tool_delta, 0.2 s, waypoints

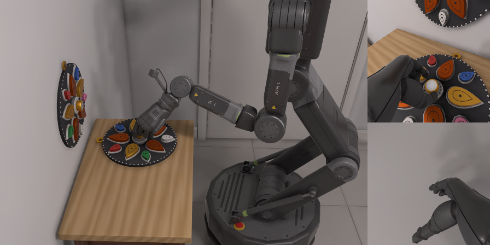R -152 373 1488, -80 19 -56, -59 -11 80, 96, tips 15 -12 123, 21 106 124, 4 106 125, -13 107 122, -28 104 102. L -148 882 1094, -35 90 26, 60 0 80, 16, tips 15 -26 124, 16 -68 125, 6 -45 62, -10 -43 56, -22 -42 51. Base. Camera 1685, 0 61 79, 100 0 0

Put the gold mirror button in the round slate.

R500500501500500500500 L498500505501499499486t502486496i502514496m500500500r500500500l501501501 B500500500
